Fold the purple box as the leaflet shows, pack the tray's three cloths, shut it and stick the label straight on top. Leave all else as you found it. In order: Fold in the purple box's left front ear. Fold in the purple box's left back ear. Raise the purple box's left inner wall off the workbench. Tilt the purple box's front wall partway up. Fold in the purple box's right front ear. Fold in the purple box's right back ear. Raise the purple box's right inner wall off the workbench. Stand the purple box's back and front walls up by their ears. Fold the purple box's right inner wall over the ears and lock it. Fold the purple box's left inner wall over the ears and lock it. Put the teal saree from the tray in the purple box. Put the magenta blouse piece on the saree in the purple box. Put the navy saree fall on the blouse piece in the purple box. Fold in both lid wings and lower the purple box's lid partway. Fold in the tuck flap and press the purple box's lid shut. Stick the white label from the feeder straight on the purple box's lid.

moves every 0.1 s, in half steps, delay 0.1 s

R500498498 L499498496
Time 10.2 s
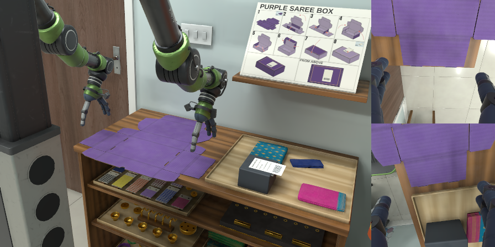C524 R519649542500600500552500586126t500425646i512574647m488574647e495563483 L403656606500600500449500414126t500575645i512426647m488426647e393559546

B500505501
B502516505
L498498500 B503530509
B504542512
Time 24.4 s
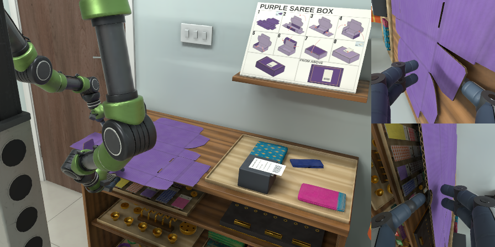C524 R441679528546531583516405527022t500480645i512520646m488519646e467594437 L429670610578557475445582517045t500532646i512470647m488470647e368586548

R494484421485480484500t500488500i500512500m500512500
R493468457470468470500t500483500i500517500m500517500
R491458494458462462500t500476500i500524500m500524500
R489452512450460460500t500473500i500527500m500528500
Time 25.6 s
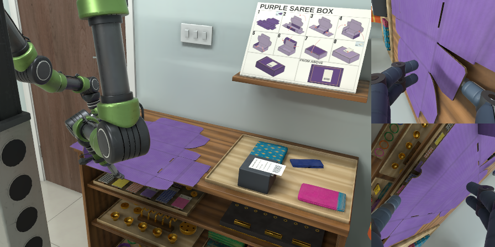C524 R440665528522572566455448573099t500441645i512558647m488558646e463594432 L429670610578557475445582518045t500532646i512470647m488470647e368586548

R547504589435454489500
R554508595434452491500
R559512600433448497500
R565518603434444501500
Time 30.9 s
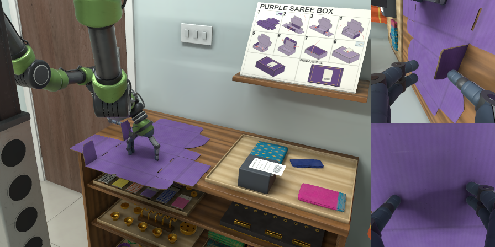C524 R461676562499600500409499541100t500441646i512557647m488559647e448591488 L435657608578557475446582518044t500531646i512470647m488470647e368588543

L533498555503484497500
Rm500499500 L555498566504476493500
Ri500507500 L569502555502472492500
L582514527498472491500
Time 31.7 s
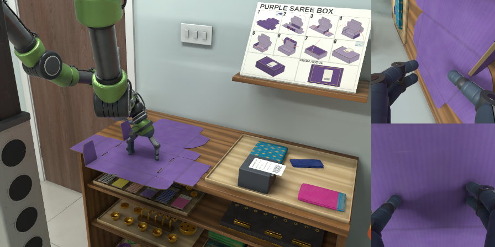C524 R461676562499600500409499541100t500441645i512558647m488558647e448591488 L452660616585552492448586505044t500531646i512470647m488470647e376583550

L490488473499500496500
Ri500507499 L487478475499504494500
L485474474498506491500
Rt500501501 L483472467498508491500
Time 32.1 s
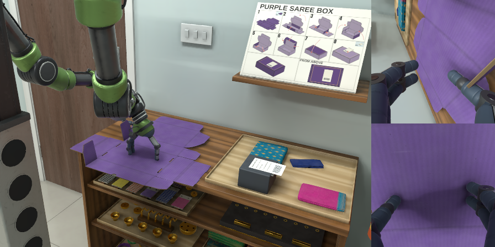C524 R461676562499600500409499541100t500441645i512558647m488558647e448591488 L451658612586550491450587506044t500531646i512470647m488470647e373586545

L480470463498510491500
L476472451497512493500
L474474443499516496500t500501500
Ri500499500 L473482432498518500500
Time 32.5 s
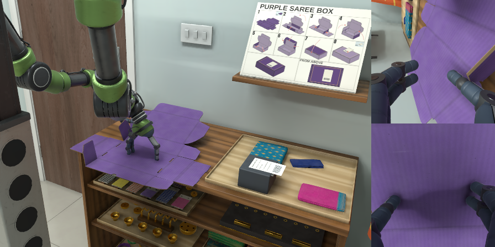C524 R461676562500600501409500542103t500440645i512564646m488558646e448591488 L448653607588546486455589508043t500530646i512470647m488470647e370589540

Ri500495501 L470488425498522502500t500503500
Ri500494501 L469498419497524503500
Rt500503501i500494501m500500502 L469506419499524504500t500505500
Ri500493501 L471516420499520504500
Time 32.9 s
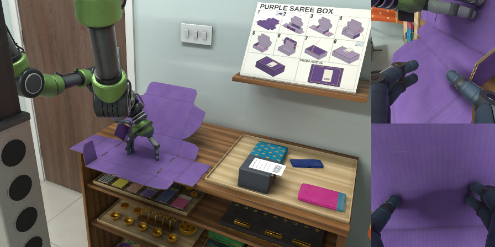C524 R461676562500600501409500542103t500440645i512563646m488558646e448591488 L443650596585547476455588514042t500529645i512470647m488470647e366593532

Ri500493501 L475520431499514504500t500506500
Ri500494501 L491512469498506502500t500506500
Ri500494501m500501501 L508500512496498499500t500507500
L519492543497492497500
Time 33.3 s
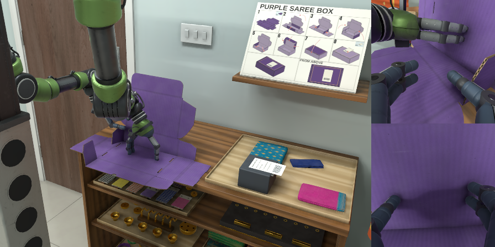C524 R461676562500600501409499542101t500440645i512559646m488558647e448591488 L440652587582549470455587518044t500530645i512470647m488470647e362595525

Rt500504501 L522494554497486495500
L522500554497484495500
Ri500494501 L521504550499484496500t500506501
L520506548499484496500
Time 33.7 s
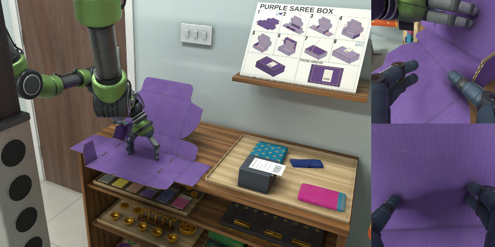C524 R461676562500600501409499542101t500440645i512559646m488558647e448591488 L444650596585547476455588513045t500532645i512470647m488470647e365593532

L517508543499486496500
L515510540499486496500t500504501
Rt500505501i500494501 L514510538499486496500
Rm500502501 L517498543498488498500t500502501
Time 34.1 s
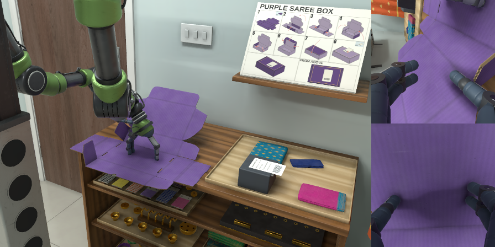C524 R461676562500600501409499542101t500440645i512559646m488558647e448591488 L446651602587545482456589510048t500534645i512470647m488470647e367591535

L518484545
Ri500493501 L516480537t500499500
Lt500496500
hold
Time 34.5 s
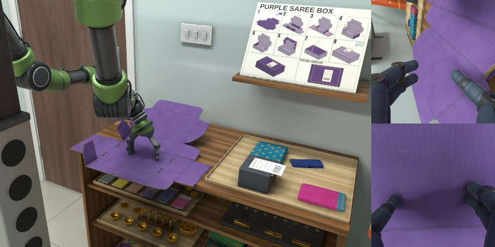C524 R461676562500600501409499542100t500441645i512558646m488558647e448591488 L448649609589544485457590508049t500535646i512470647m488470647e369589540

Rt500505501
hold
hold
L463484516508502500500
L425472524516506502500
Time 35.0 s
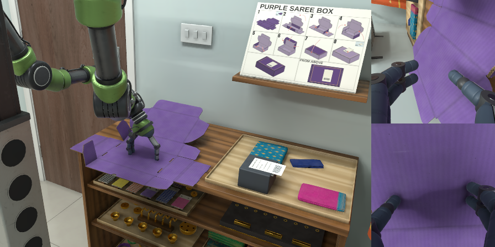C524 R461676562499600501409499542100t500441645i512558646m488558647e448591488 L449648609589544485457590508045t500532646i512470647m488470647e370589541

L391478508516506504500
Rm500501500 L380498477509508506500
Ri500495501 L384522443501508506500
L393534420495508505500
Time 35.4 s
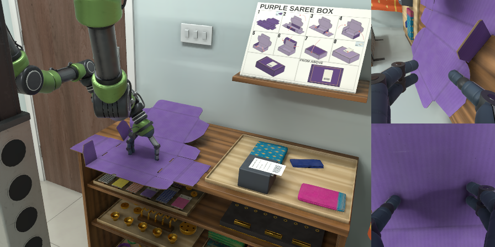C524 R461676562499600501409499542100t500441645i512558646m488558647e448591488 L432646610587547485455588516045t500532646i512470647m488470647e364592536

L403544406491508504500
L408546401491508504500
L408548399491506504500
Rt500506501 L408546399493506505500
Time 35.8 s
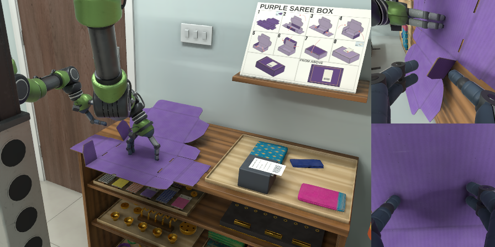C524 R461676562499600501409499542100t500440645i512557646m488558647e448591488 L416653595585548480454587514045t500532646i512470647m488470647e356596523

L408546399492506506500
L409546397492504506500
L413550398492504508500
L416556403494504509500
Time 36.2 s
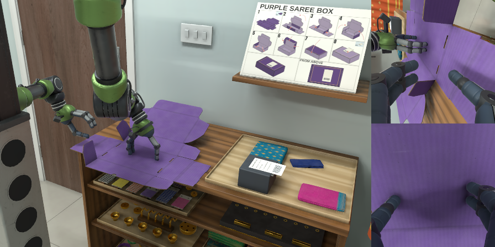C524 R461676562499600501409499542100t500441645i512558646m488558647e448591488 L400660579583550476451586512045t500532646i512470647m488470647e352598509

Ri500496502 L422574427502504509500
L432588456510504509500
L454574479511504507500
hold
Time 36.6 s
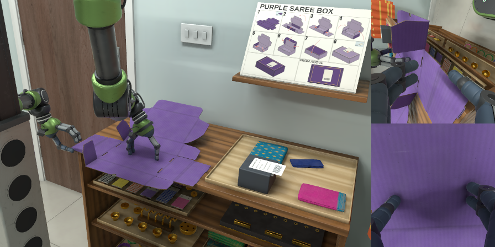C524 R461676562499600501409499542100t500441645i512558647m488558647e448591488 L388672568580554475448584514045t500532646i512470647m488470647e352597499

hold
hold
hold
hold
L516504528500500502500
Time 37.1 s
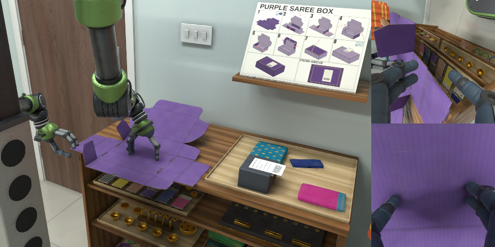C524 R461676562499600501409499542100t500441645i512558647m488558647e448591488 L386675567580555476447583517045t500532646i512470647m488470647e352597498

L529500554
L535472561
Rt500506502 L534438549
L537414537
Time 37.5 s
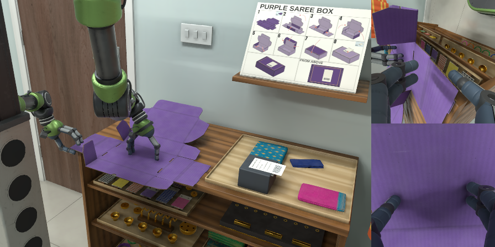C524 R461676562499600501409499542100t500441645i512558647m488558647e448591488 L390674574579556475446583516045t500532646i512470647m488470647e352598504

Ri500497501 L544406533t500499499
L554408531
Rt500506501 L563410529
L575418523
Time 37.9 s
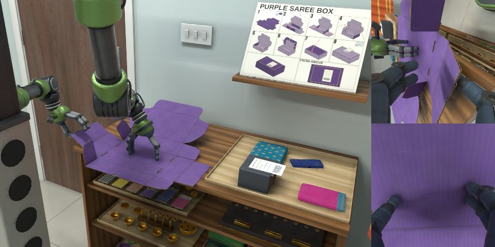C524 R461676562500600501409499542100t500441646i512558647m488558647e448591489 L397659579579557476446582517046t500533646i512470647m488470647e352598506

L582424517
L590432508t500498500
L595440499t500497500
L599452488
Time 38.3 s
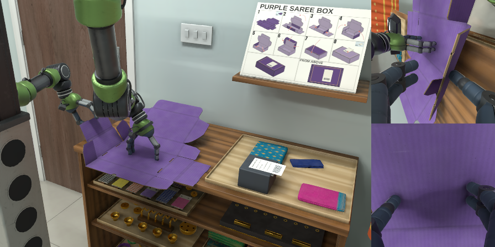C524 R461676562500600501409499542100t500441646i512558647m488558647e448591488 L411646582579557476446582516046t500532645i512470647m488470647e353598510

L600462478
Rm500500499 L595476471
L585486468
L559494475
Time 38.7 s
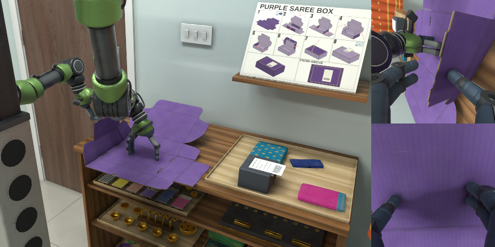C524 R461676562500600501409499542100t500441646i512558646m488558646e448591488 L425641578579557476446582517044t500531646i512470647m488470647e354597511

Rm500500501 L529498488
Rm500500501 L484500517500500500500
Ri500497502 L445504543
Rt500506500 L418510563
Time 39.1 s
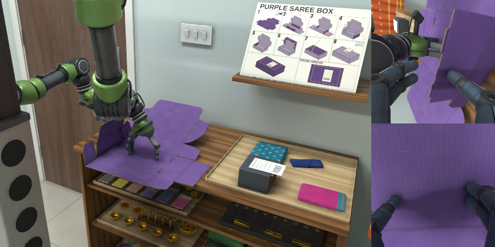C524 R461676562500600501409499542100t500441646i512558646m488559646e448591489 L428640577579556476446583517044t500530645i512470647m488470647e355597511

R501518496 L408516571t500500499
R500506498m500499500 L407524575t500501500
R498492498 L411526576
R498480498t500505501 L423502577t500501500
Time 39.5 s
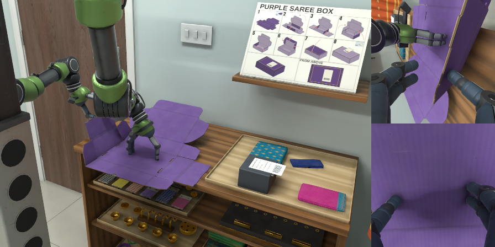C524 R461676562499600501409499542099t500442645i512558647m488558647e448591488 L414643589579556475446583516044t500531645i512470647m488470647e355597516

R498468498 L438474572
R499470496t500497500i500501499 L462464551
Rt500495500 L480474526
Ri500503499
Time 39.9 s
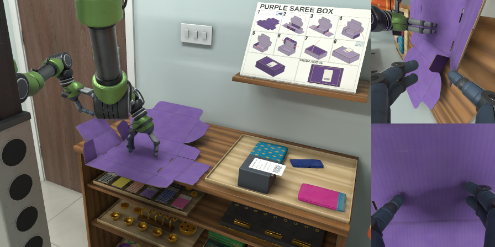C524 R461672563500600501409500542094t500445646i512556648m488558647e448592486 L405641600579556475446583516045t500531645i512470647m488470647e355596525

Ri500502499
L500500500
hold
R491494475499504504500t500507500i500493500m500491500 L519496490496504507500t500509501i500492500m500492500
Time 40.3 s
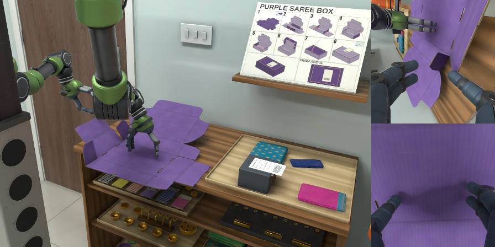C524 R461672562500600500409500542099t500442646i512558647m488558647e448592486 L405640600579556475446583516045t500531645i512470647m488470647e355595526

R476484435498510510500t500511500i500488500m500488500 L549488474489512520500t500517501i500483500m500483500
R463476395496516518500t500511500i500488500m500488500 L577492458488516534500t500524501i500476500m500476500
R456472371495518523500t500511500i500488500m500488500 L595508446491514541500t500521500i500478500m500478500
R454474360497518532500t500511500i500488500m500488500 L600530441498512543500i500486499m500486499
